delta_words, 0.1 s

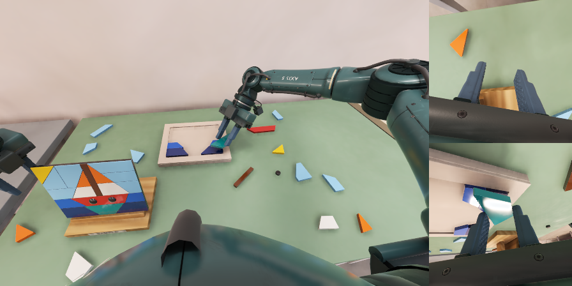R 31 390 398, -44 82 -37, 64 0 -77, 34. L -453 342 206, -16 99 3, 23 1 97, 41. Base. Head -8 46. Camera 460, 0 72 70, 100 0 0

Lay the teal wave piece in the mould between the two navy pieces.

R left 50 down 4 near 6 cw 18 tipleft 1 close 8 L left 22 down 27 near 49 tipaway 1 cw 3 tipleft 3 B500500500
